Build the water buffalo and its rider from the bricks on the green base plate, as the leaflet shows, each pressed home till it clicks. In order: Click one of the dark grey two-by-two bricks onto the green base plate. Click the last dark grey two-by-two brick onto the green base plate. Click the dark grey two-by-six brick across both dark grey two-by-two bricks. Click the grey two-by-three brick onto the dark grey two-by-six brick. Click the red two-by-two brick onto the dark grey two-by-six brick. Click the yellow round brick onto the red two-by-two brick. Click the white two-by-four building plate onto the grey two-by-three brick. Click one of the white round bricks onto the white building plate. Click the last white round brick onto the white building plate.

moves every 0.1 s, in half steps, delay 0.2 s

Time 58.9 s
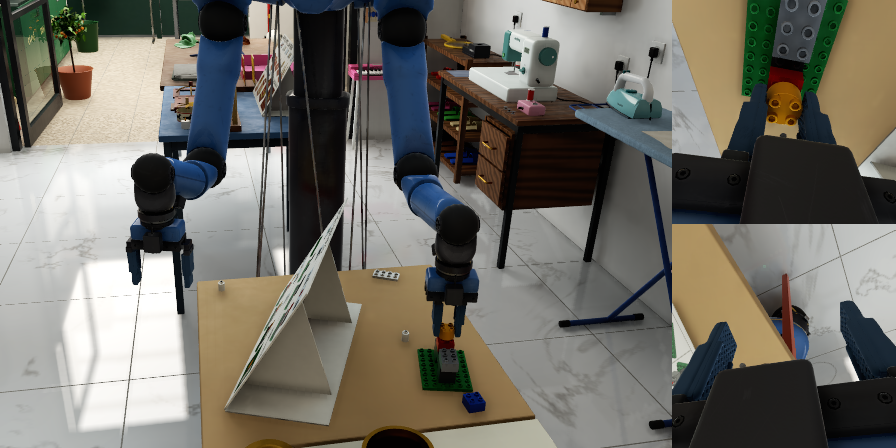C525 R417672550500600500400500506094e425637626 L558687535500600500400500501030e547634614

hold
L500504500
L500508500
L500514500
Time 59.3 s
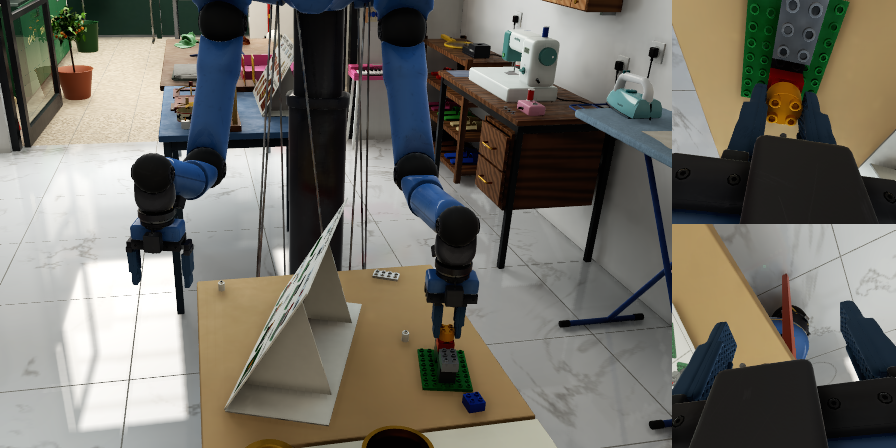C525 R417672550500600500400500506094e425637626 L558688535500600500400500501030e547634614

L500520500
L500520500
hold
hold
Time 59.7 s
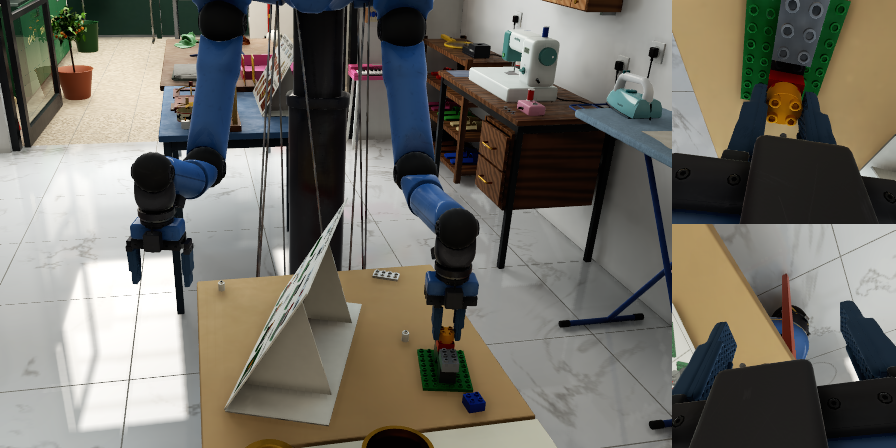C525 R416671551500600500400500506094e425637626 L558689535500600500400500501030e547633614

L500508500
L500502500502500501517
L500500500
hold
L499500502
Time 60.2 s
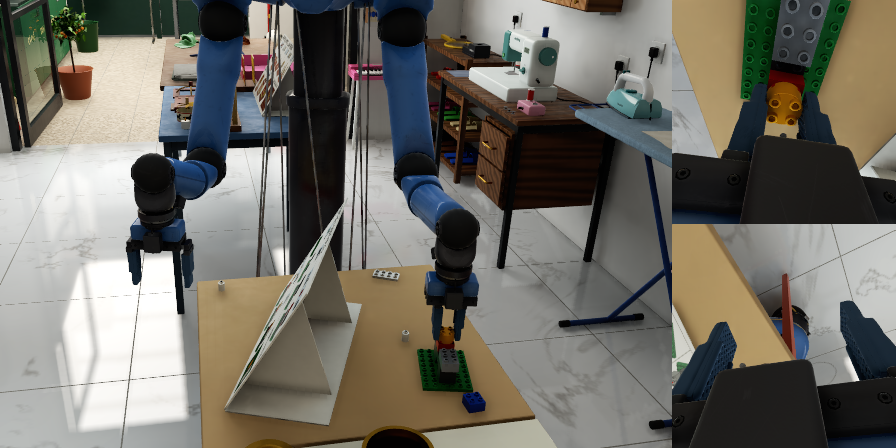C525 R417672550500600500400500506094e425638626 L558689535500600500400500501030e547633614

hold
hold
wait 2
L500484500
L499466506
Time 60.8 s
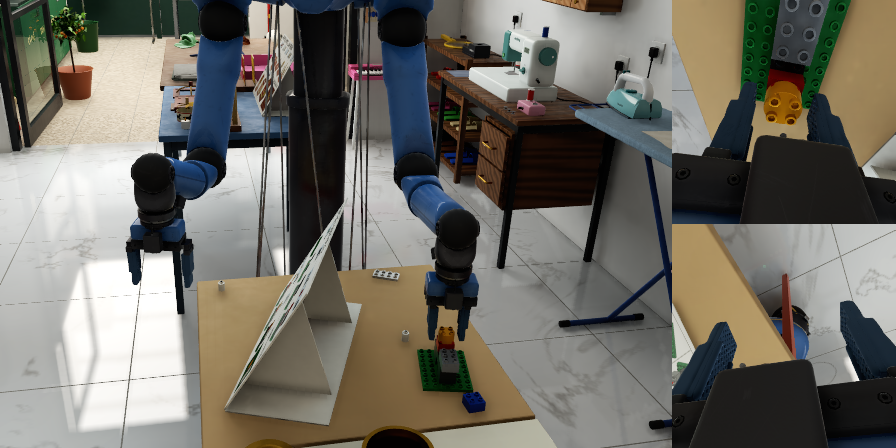C525 R417672550500600500400500506094e425637626 L558689535500600500400500501047e547633614

L493454532500502500500
L484452561500504500540
L477466588496506500540
L471482605492506499540
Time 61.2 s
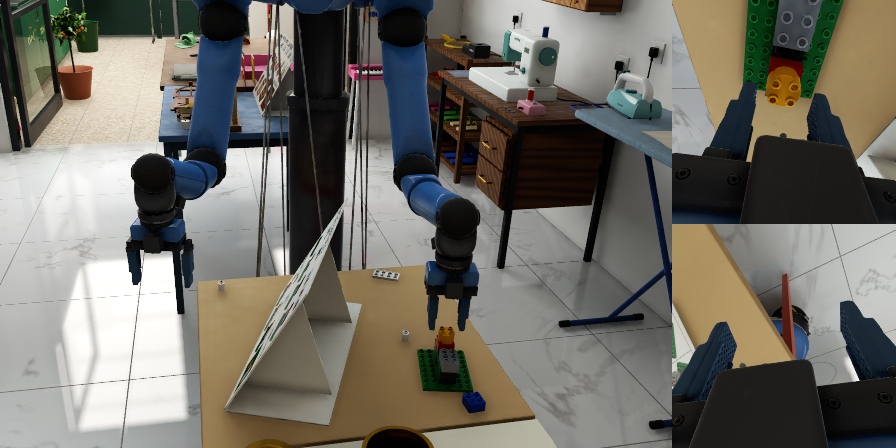C525 R417672550500600500400500506094e425637626 L557682539500600500400500502047e546638619

L471494612487508499540
L471500612486508498530
L470502613488510497500
L470500613492510499500
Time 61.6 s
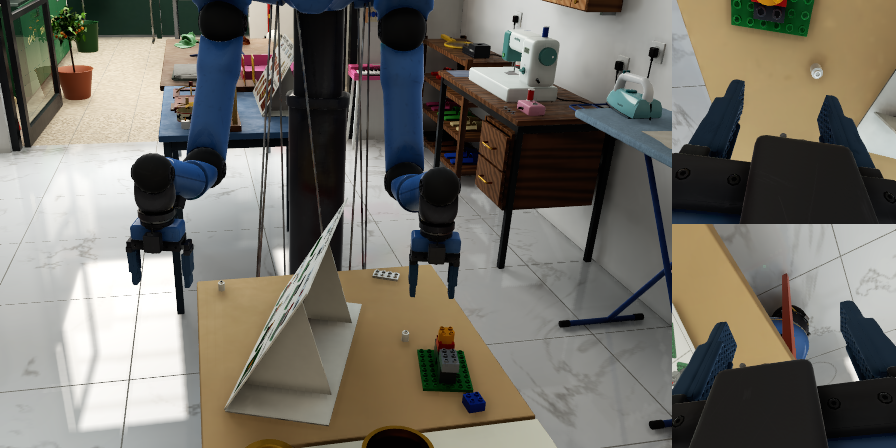C525 R417672550500600500400500506094e425637626 L552678559501600493400501506074e543647637

L472500614494510499500
L470502613496510500500
L469502615502510501500
L470502618506510501500
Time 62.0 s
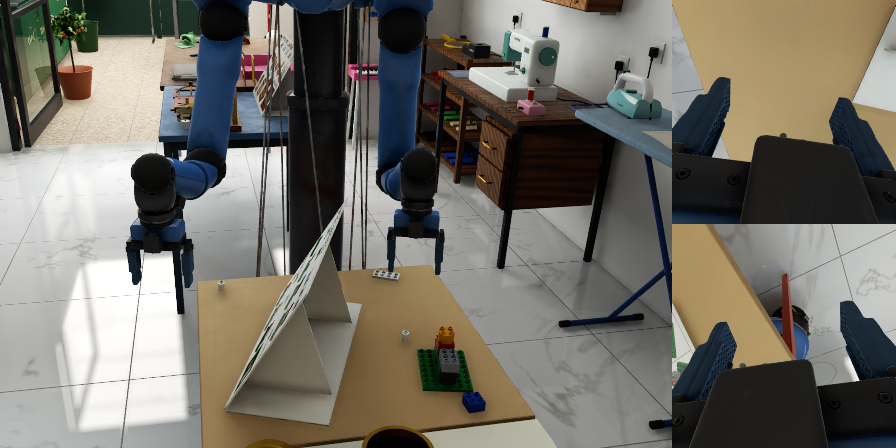C525 R417672550500600500400500506094e425637626 L544678587501599484401503514090e539654672

L471508616508510501500
L471516612513508501500
L476532594520506500500
L483548573522506499500
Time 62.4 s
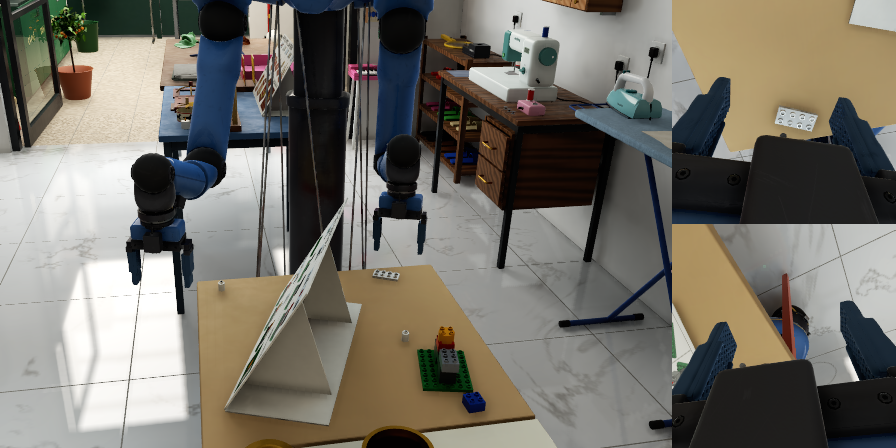C525 R417672550500600500400500506094e425637626 L538679612500599488402502522090e540650695

L490554548
L494550524504502500500
L498536510502502501500
L499522502
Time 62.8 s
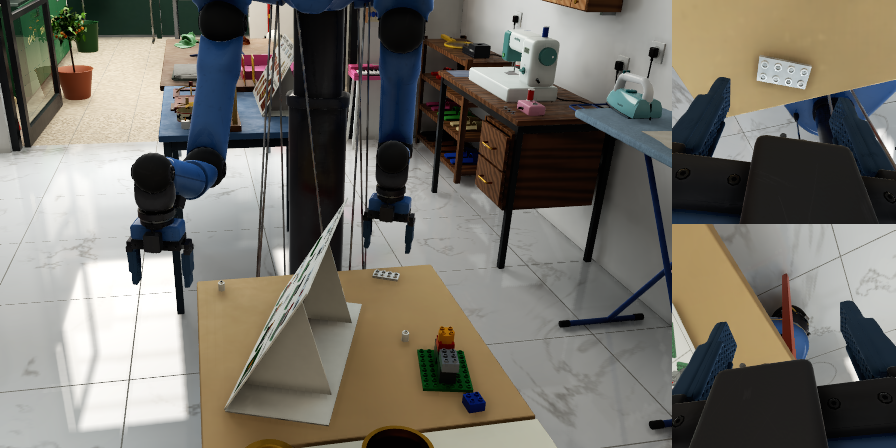C525 R417672550500600500400500506094e425637626 L534689626500600500403500525090e543647704

L500510500
hold
hold
L502510501
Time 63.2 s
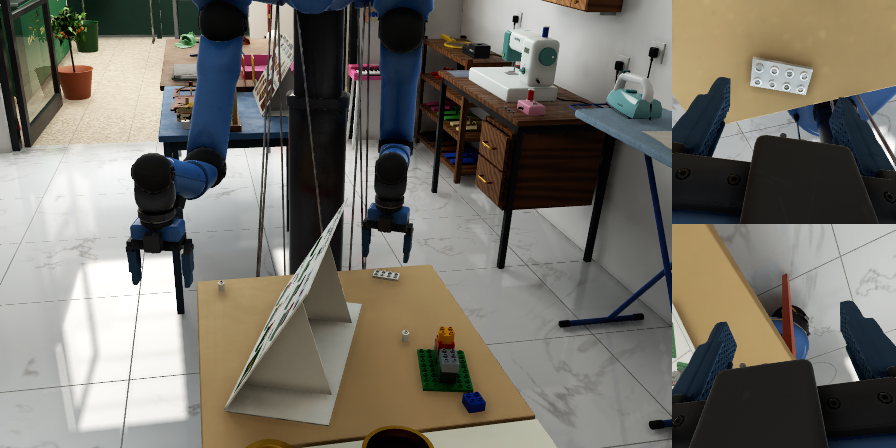C525 R417672550500600500400500506094e425637626 L534693627500600500403500526090e543647705

L504522502
L504536502
L504544502
L502540501
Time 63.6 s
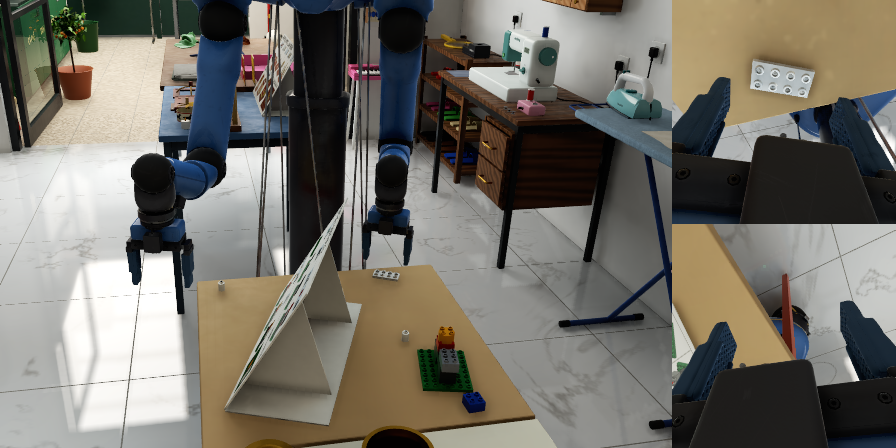C525 R417672550500600500400500506094e425637626 L535697627500600500403500526090e543646706

L502530501
L500518500
L500508500500500500460
L500504500500500500460
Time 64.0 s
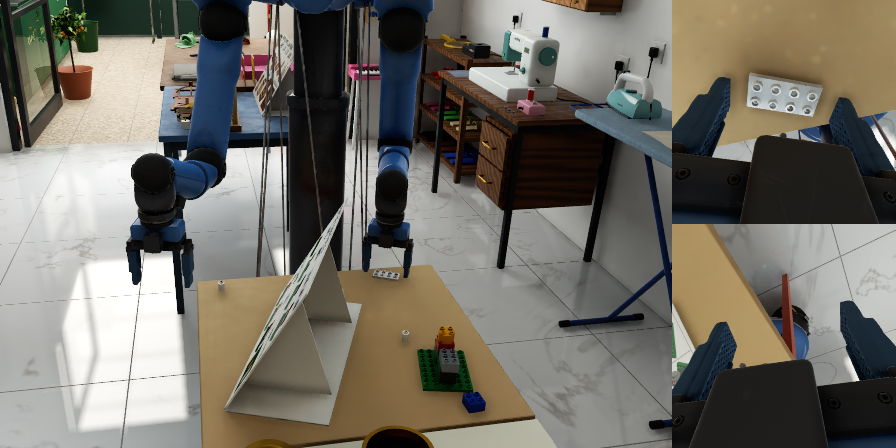C525 R417672550500600500400500506094e425637626 L535705627500600501403500526090e543646706

L500504500500500500460
hold
L500502500500500500460
L500500500500500500460
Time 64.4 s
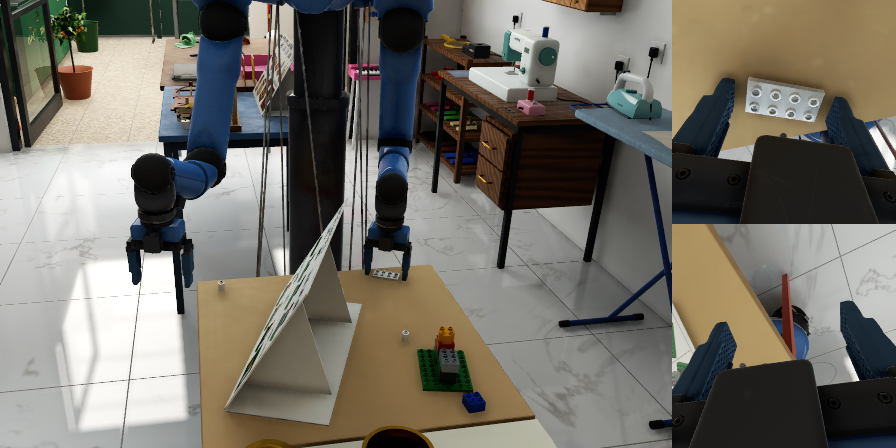C525 R417672550500600500400500506094e425637626 L535706627500600501403500526076e543646706

L500500500500500500490
L500500500500500500490
L500500500500500500490
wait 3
L501484498
L502466490
L510454458500498500500
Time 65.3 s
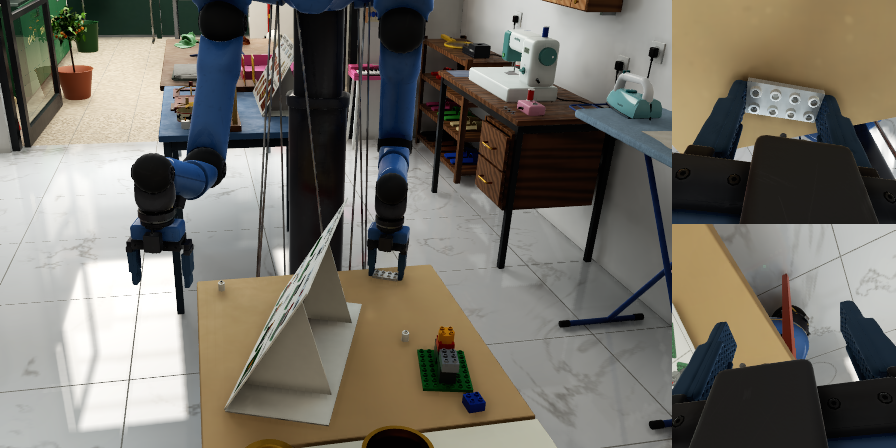C525 R417672550500600500400500506094e425637626 L535706627500600501403500526063e543646706

L517448422500496500500
L522456396500494500500
L525468384500492500500
L526472381500492500500
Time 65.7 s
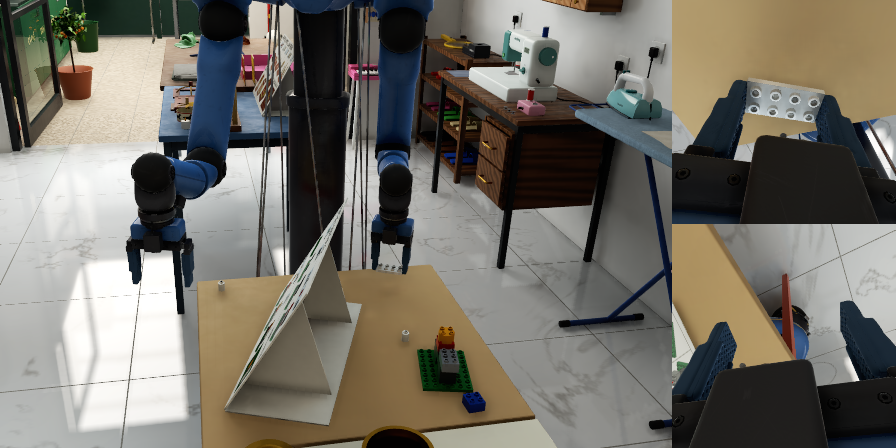C525 R417671551500600500400500506094e425637626 L538696615500600500403500524063e539652690

L527472379498492499500
L526474381496490498500
L526474381496490498500
L526474381498490499500
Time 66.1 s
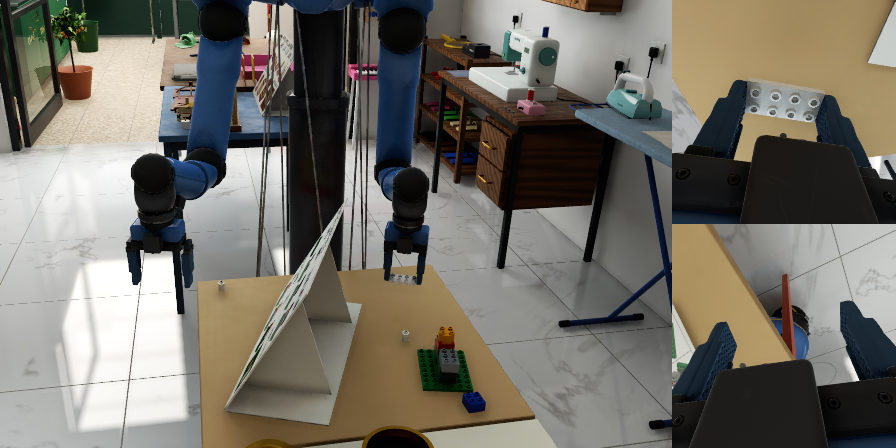C525 R417672550500600500400500506094e426637626 L543690588500600500402500518063e540653661

L526474382502490501500
L526474382502492501500
L526474381498492499500
L526476381498492499500
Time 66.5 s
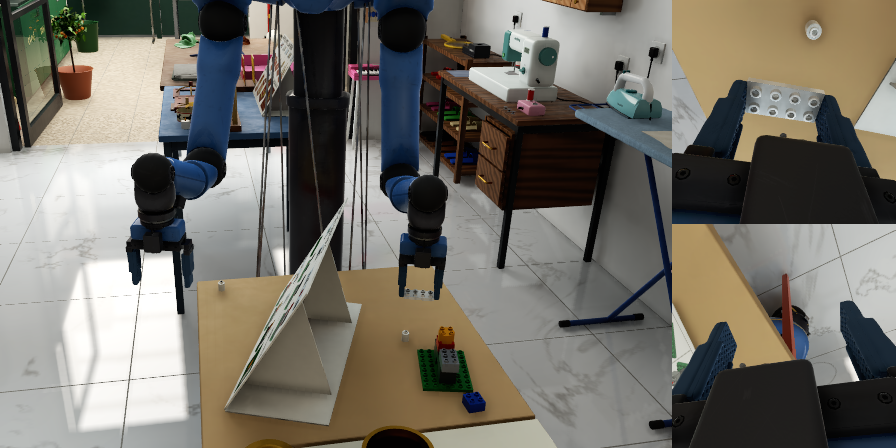C525 R417672550500600500400500506094e425638626 L549684562499600501400499510063e543646634

L526478382498492499500
L523490392498494499500
L520508406498494499500
L513528436
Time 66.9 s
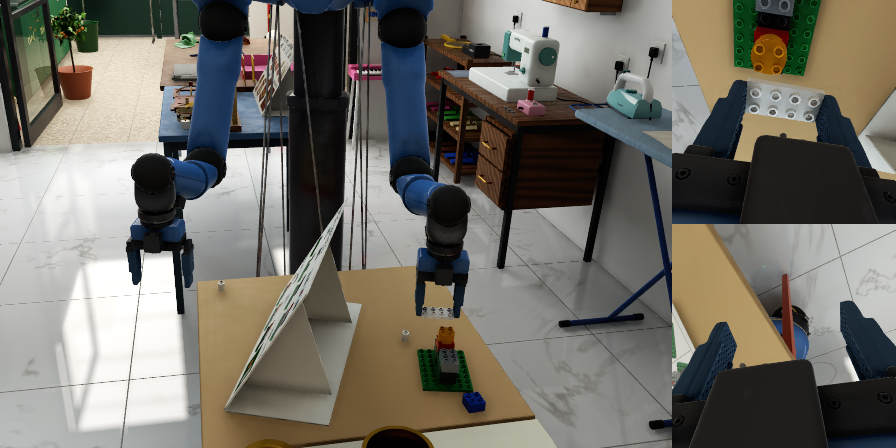C525 R417672550500600500400500506094e425638626 L554680539500600501400500505063e545635616

L508542466
L503540488
L501526498
L500512500
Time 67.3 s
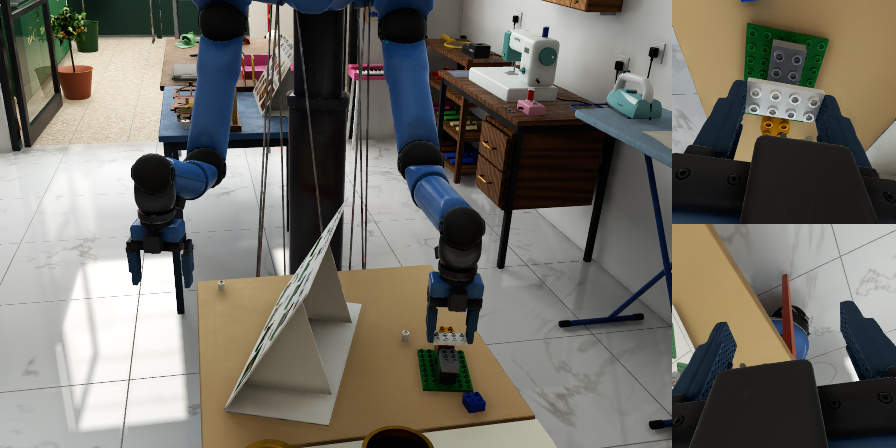C525 R417672550500600500400500506094e425638626 L558686523500600501400500502063e548622602

L500504500500498500500
hold
L499500502
hold
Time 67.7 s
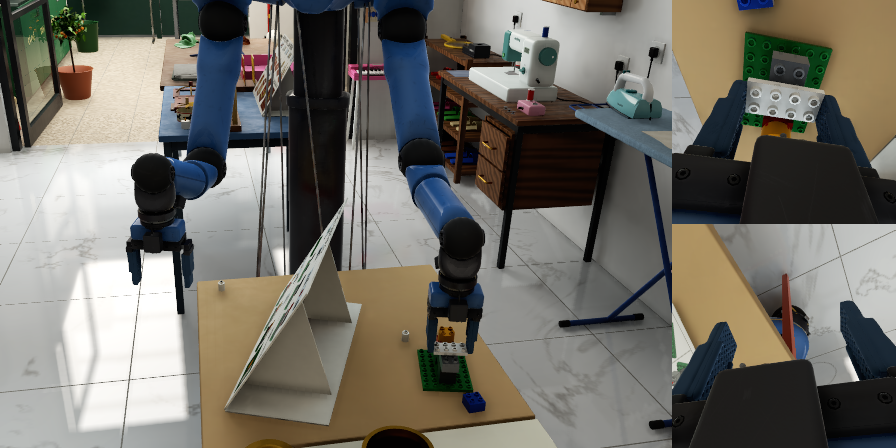C525 R417672550500600500400500506094e425637626 L558688523500600500400500501063e548621602

L500500500
L498502499
L498504499
L500504500
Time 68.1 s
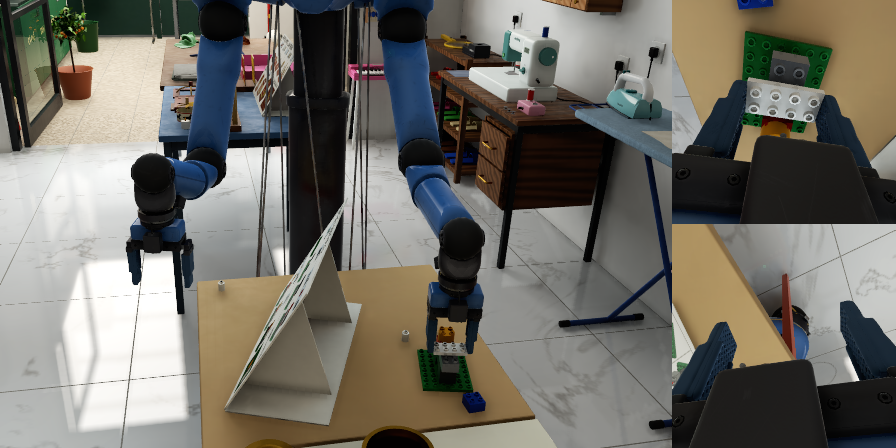C525 R417672550500600500400500506094e425637626 L558688523500600501400500501063e548621602

L500504500
L500506500
L500514500
L500520500
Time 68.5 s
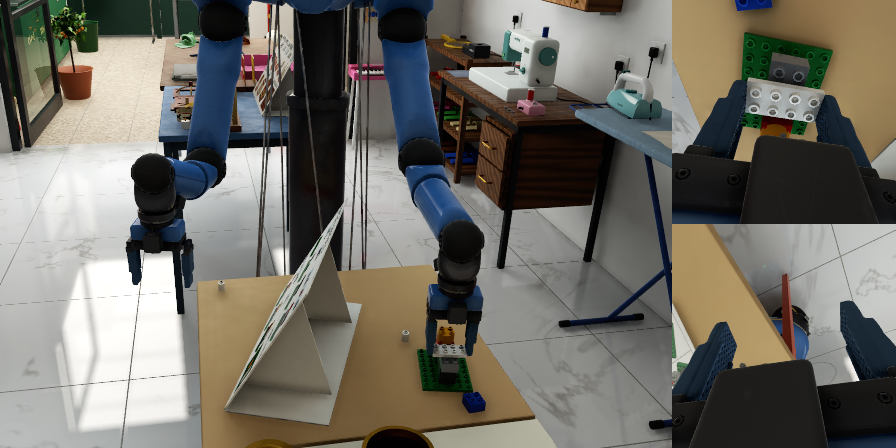C525 R417672550500600500400500506094e425637626 L558689523500600501400500501063e548621601

L501520503
hold
hold
L499508502
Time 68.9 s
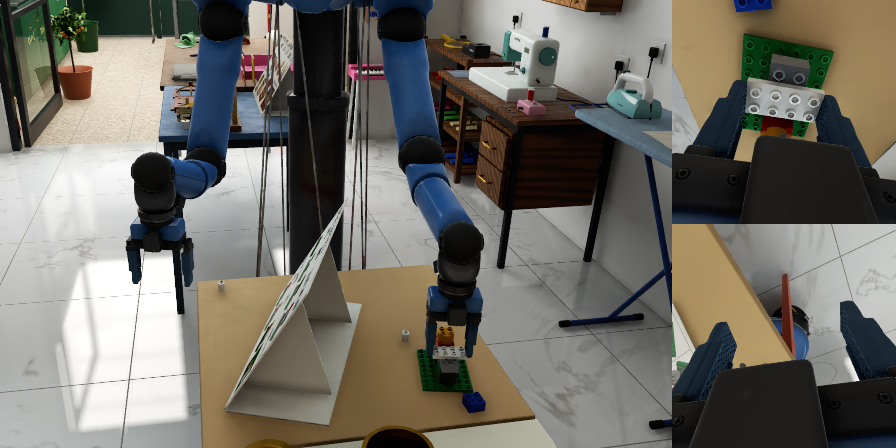C525 R416671551500600500400500506094e425637626 L558690523500600500400500501063e548620601

L499502502500502500516
L499500502
hold
hold
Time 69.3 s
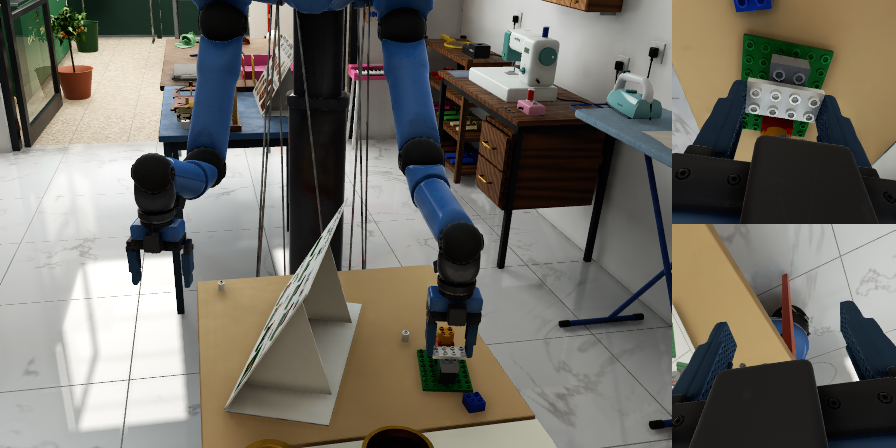C525 R417672550500600500400500506094e425638626 L558690523500600500400500501063e548621601

hold
hold
hold
R493500501491500500500 L501482498
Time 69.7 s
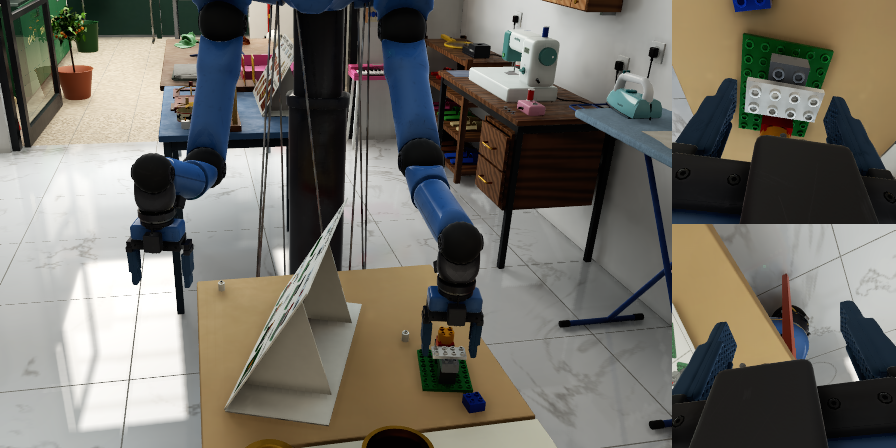C525 R417672550500600500400500506094e425637626 L557690523500600500400500502079e548621601

R479502504481498503500 L500462500500498500500
R455496524476496505500 L489432500495492498500
R436486546478496506500 L476408500490488498463
R425474565482498507500 L457398503487488499500
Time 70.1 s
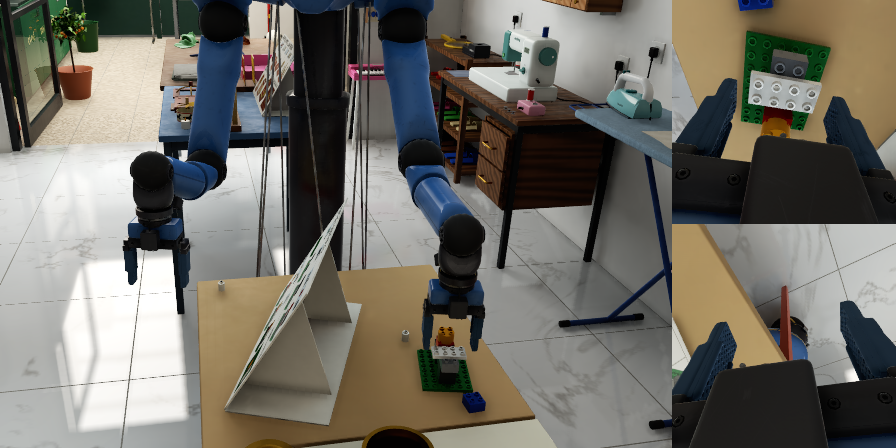C525 R413672551499600491400499505094e425640629 L557685523500600500400500500079e548622602

R423464575485498509500 L441398505483488499500
R427456577484500511500 L429402503480492500500
R429450576481502513500 L421408505479496502500
R435444574480502515500 L415412509477498503500
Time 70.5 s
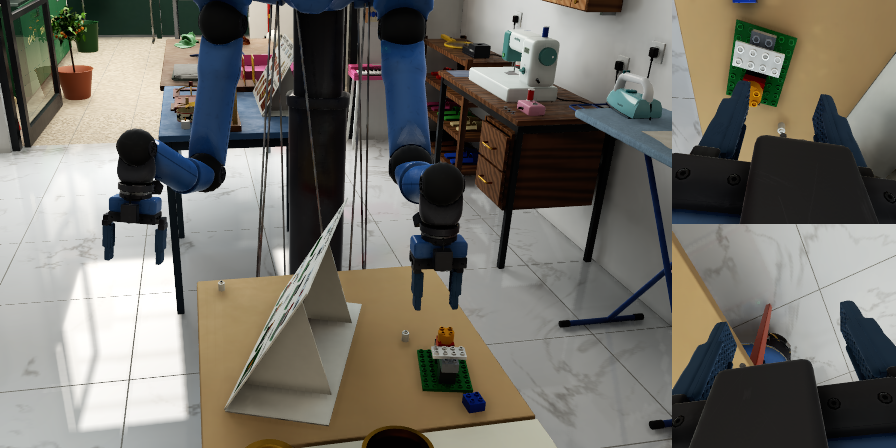C525 R397665566493597477400494504094e422647644 L547662523502599488400501491051e543627606

R440438572481504518500 L411418513476500505500
R447438566483504519500 L406422515475502507500
R455444557486504516500 L402430518475504507500
R464454543487504514500 L397442525479506508500
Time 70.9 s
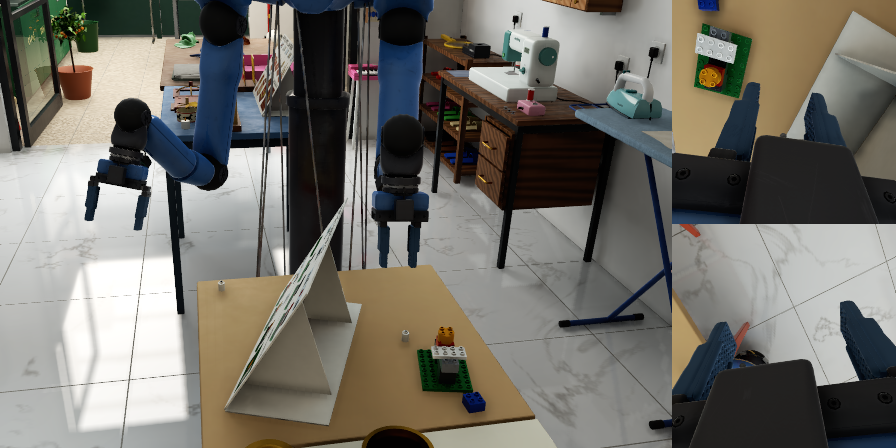C525 R382651584480590461402481508094e422651659 L525641526499595467401496491042e533631610

R473466532491504511500 L394452532483508510500
R482476521494504508500 L390466541487510510500
R490484513498502505500 L389480547492510509500
L392496553497510507500
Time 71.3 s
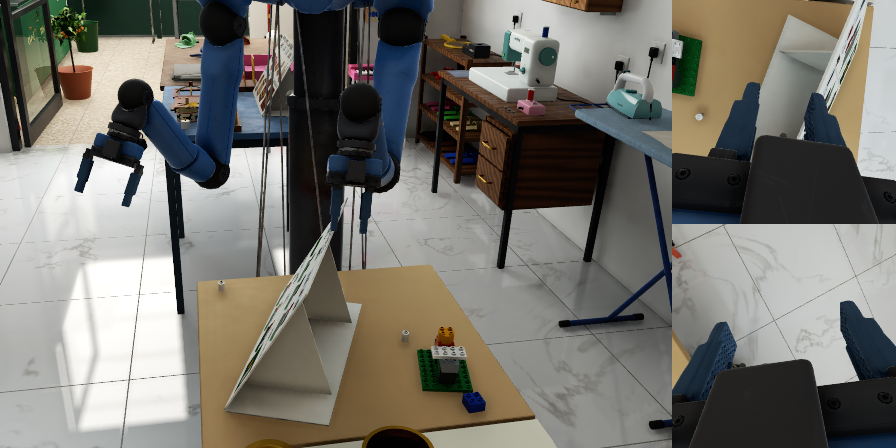C525 R376643591472585455404475512094e422652663 L505631532492589455401489497042e526632614

R499498502 L395512559501512507500
L400530563507512505500
R500500500 L407542566512508503500
L417556570517506501500
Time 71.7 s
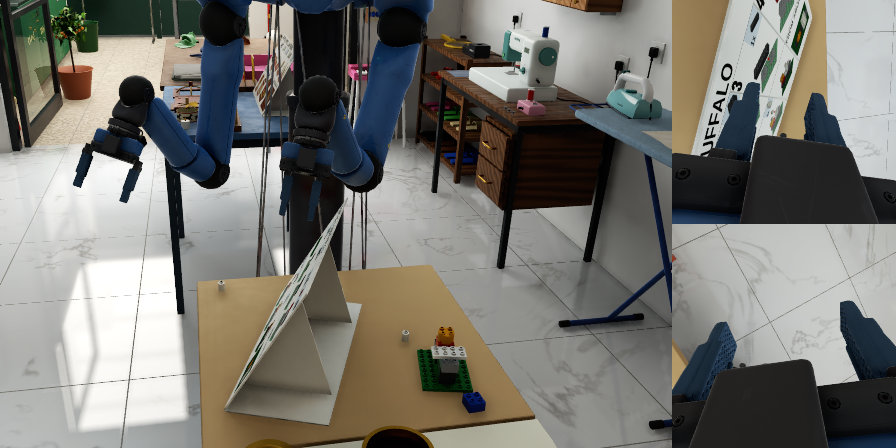C525 R375642592470584455405473513094e422652663 L481631544483588455401484505042e516635621

L424566574520506500500
L432574575521504496500
L439578574522502494500
L445580574522502494500
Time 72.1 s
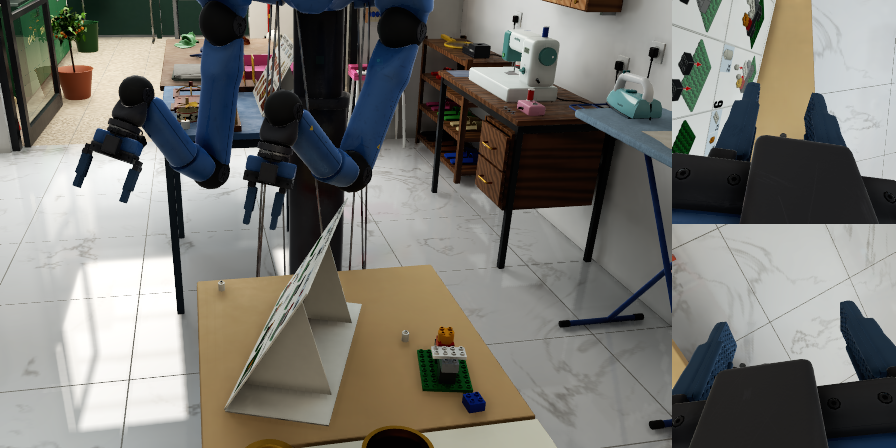C525 R375642592470584455405473512094e422652663 L463644560482593468402483507042e511638629

L449580576521502492500
L452582579519502491500
L454582580517500490500
L454580580517500490500
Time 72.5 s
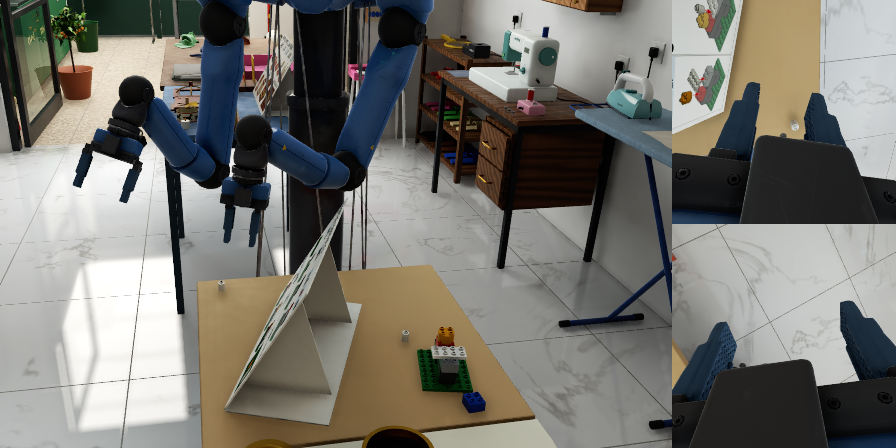C525 R375642592470584455405473512094e422652663 L449665579489598485401489506042e507642639

L456578579515502491500
L463570573510502491500
L469562565510502493500
L475550552507500494500
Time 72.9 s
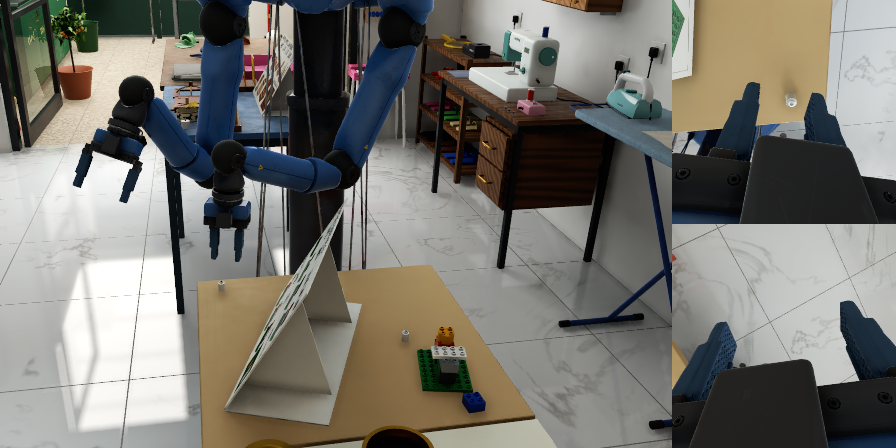C525 R375642592470584455405473512094e422652663 L440682596496600496400497506042e504643645

L480538539504500495500
L486524527
L491514516502500501500
L497506507
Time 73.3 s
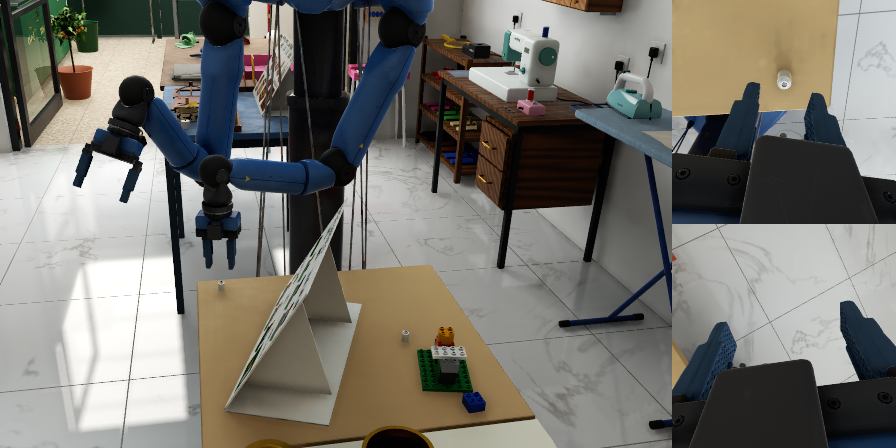C525 R375642592470584455405473512094e422652663 L435691605500600499400500506042e503643647

hold
hold
L503510499
L505522498
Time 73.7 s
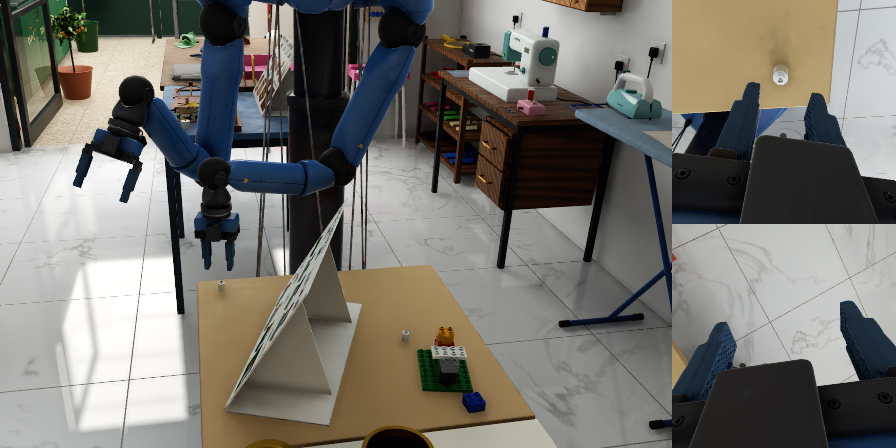C525 R375642592470584455405473512094e422652663 L435692607500600500400500506042e502643648

L505536498
L503544499
L503540499
L502530501
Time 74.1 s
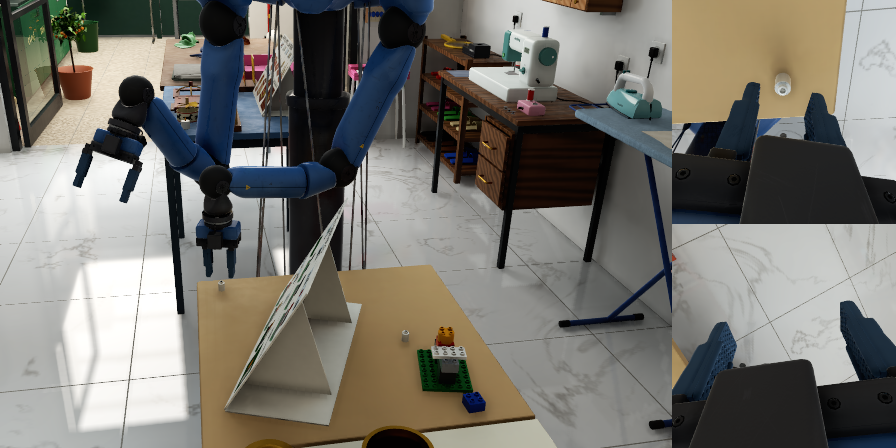C525 R375642592470584455405473512094e422652663 L435700606500600500400500506042e503643648

L500518500
L500508500500500500460
L500504500500500500460
L500504500500500500460
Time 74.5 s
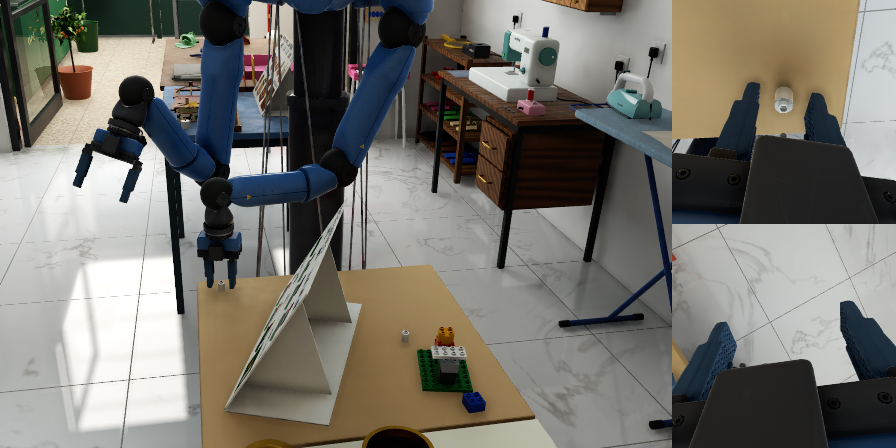C525 R375642592470584455405473512094e422652663 L436704606500600500400500506042e503643648

hold
L500502500500500500469
hold
hold
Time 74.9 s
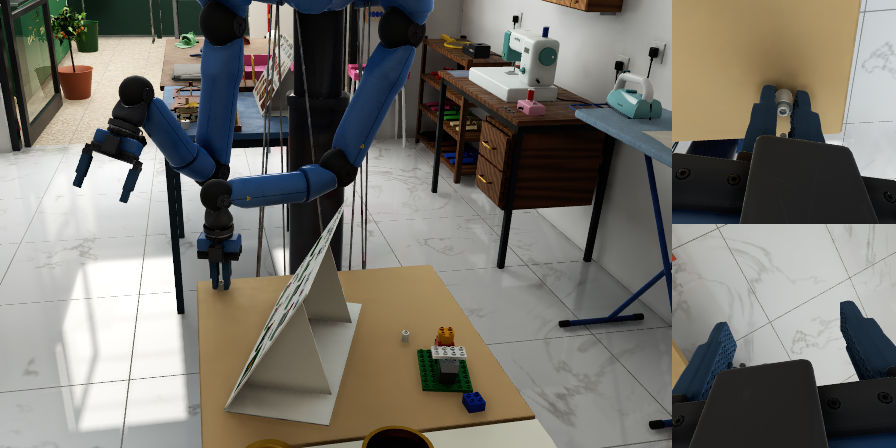C525 R375642592470584455405473512094e422652663 L436705606500600500400500506015e503643648

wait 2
L500486500
L502464501500502500500
L503434493498504504500
L509410484497506507500
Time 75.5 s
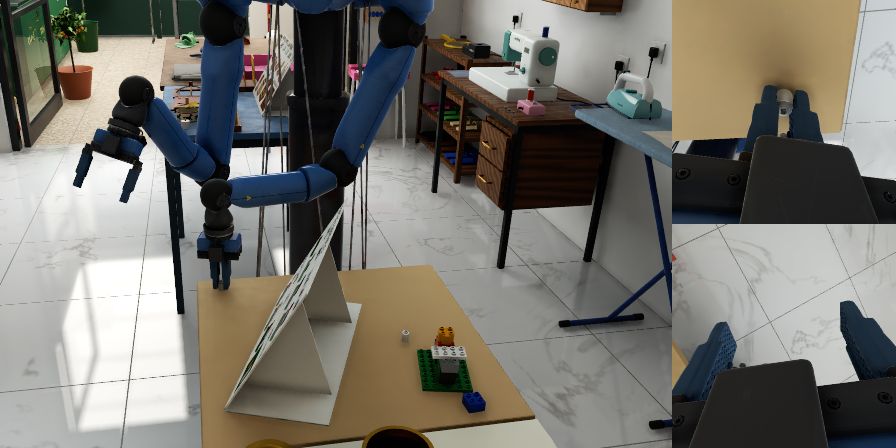C525 R375642592470584455405473512094e422652663 L436703606500600500400500506015e504643649

L522400466495506511500
L534402447493504512500
L544408434488500512500
L549414428485498513500
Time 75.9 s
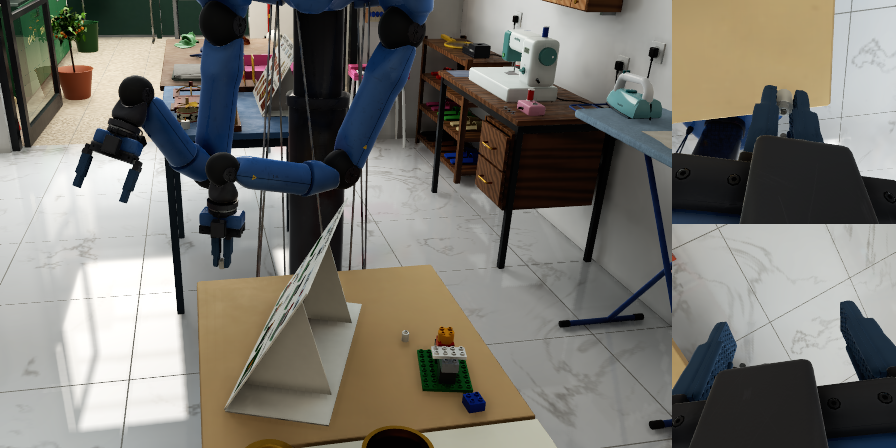C525 R375642592470584455405473512094e422652663 L439683601493600497401493510015e507644647

L553420425484496512500
L555422424482494512500
L560422424482492512500
L562424424480492511500
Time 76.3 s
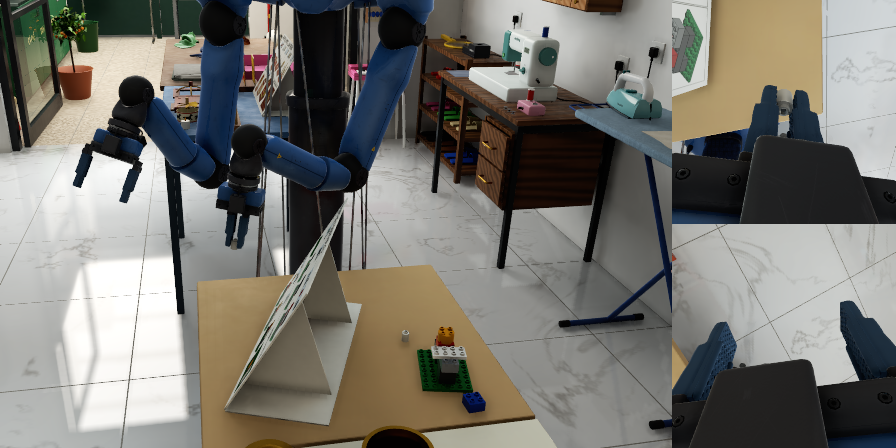C525 R375642592470584455405473512094e422652663 L448667587484598487402485510015e510644643

L565428426479492508500
L568428425480490506500
L572432427481490505500
L578436427479490502500
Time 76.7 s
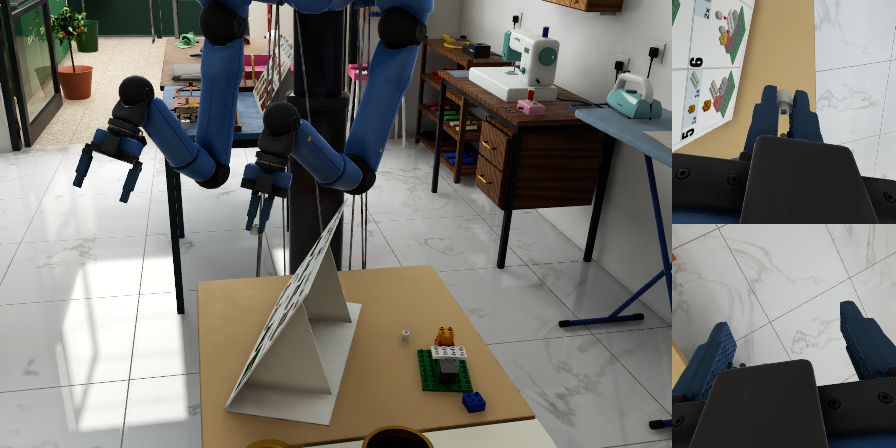C525 R375642592470584455405473512094e422652663 L464648568476592470403477507015e515643635

L584440428480490500500
L587448431484490497500
L593460432489490495500
L599474434494490493500
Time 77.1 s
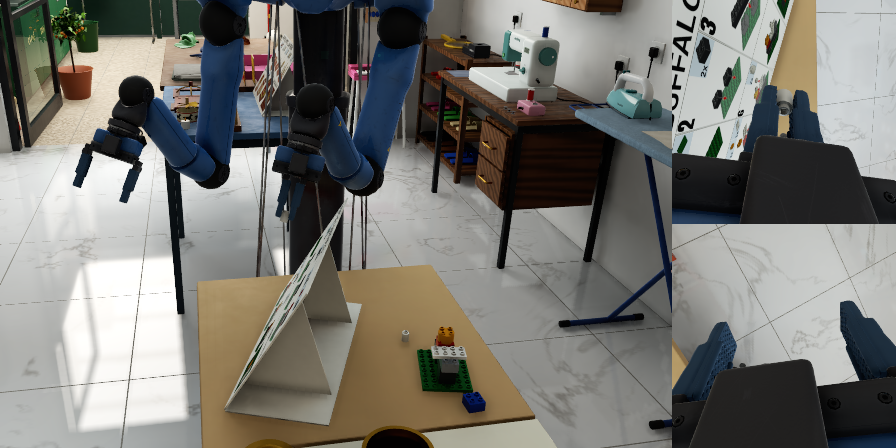C525 R375642592470584455405473512094e422652663 L480635554477587457403476503015e518641629

L604494439500492489500
L603516445506492485500
L602540453515492485500
L598556460521494487500
